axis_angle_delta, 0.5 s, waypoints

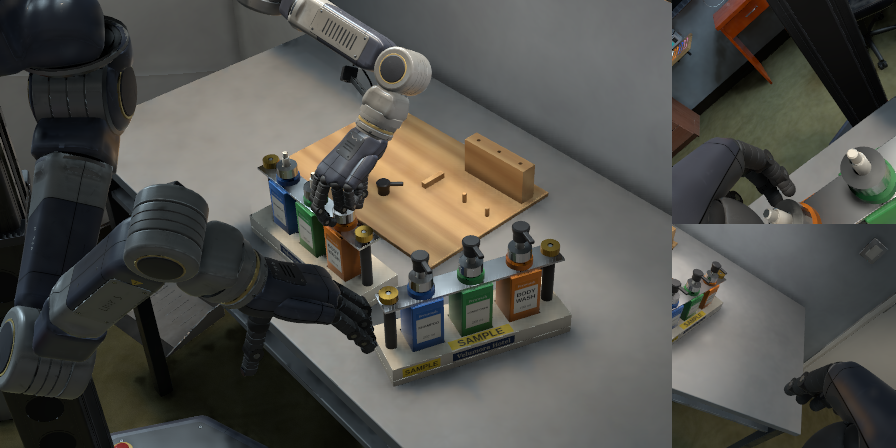R 271 -522 384, 0 0 -100, 98 20 0, 96, tips 15 -12 123, 21 106 124, 4 106 125, -13 107 122, -28 104 102. L 398 -19 155, 0 0 -100, 91 41 0, 40, tips 15 -19 124, 23 -74 125, 6 -74 125, -10 -40 65, -21 -39 59. Base. Camera 212 -1287 1160, 10 77 -63, 98 -19 -7

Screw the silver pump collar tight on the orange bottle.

right position: 0.0 0.1 0.0; rotation: -0.46 -0.38 -0.81 0.7; thumb: 0.0 0.0 0.0
left position: 0.1 0.1 0.0; rotation: 0.00 -0.01 1.00 49.1; thumb: 0.0 0.0 0.0; index: 0.0 0.0 0.0; middle: 0.0 0.0 0.0; ring: 0.0 0.0 0.0; little: 0.0 0.0 0.0
base: 0.0 0.0 0.0
